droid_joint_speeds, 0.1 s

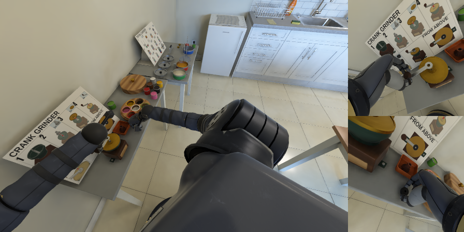R joints 17 35 -27 80 40 -46 -2, 559 -289 18, 0 0 -100, 95 30 0, 10, tips 15 30 124, 15 65 125, 7 45 63, -10 42 56, -22 42 51. L joints 66 3 -90 87 31 -99 105, 523 -55 177, 0 0 -100, -92 -39 0, 16, tips 16 -30 124, 24 -61 125, 6 -62 125, -10 -43 56, -22 -42 51. Torso joints 825. Base. Camera 95 -61 730, 37 -50 -78, -80 -59 0

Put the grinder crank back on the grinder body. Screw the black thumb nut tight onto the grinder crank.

[0.00, 0.00, 0.00, 0.00, 0.00, 0.00, 0.00, 1.00, 0.000, 0.000, 0.000, 0.000, 0.000, 0.000, 0.000, 0.000, 0.000, 0.000, 0.000, 0.000, 0.000, 0.000, 0.000, -0.04, -0.02, -0.03, -0.06, -0.04, 0.05, 0.01, 0.98, 0.000, 0.000, 0.000, 0.000, 0.000, 0.000, 0.000, 0.000, 0.000, 0.000, 0.000, 0.000, 0.000, 0.000, 0.000, 0.000, 0.000, 0.000, 0.00]
